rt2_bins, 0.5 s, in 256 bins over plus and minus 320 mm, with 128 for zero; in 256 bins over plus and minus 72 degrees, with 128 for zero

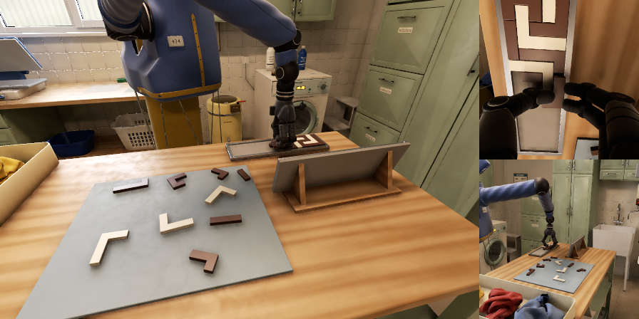R 690 90 42, 0 0 -100, 91 -42 0, 12, tips 0 -18 158, 15 16 160, -15 16 160. Camera 1202 -487 430, -69 51 -52, 60 80 -1

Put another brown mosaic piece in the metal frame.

0 127 129 124 127 127 128 255 128 128 128 128 128 128 128 128 128
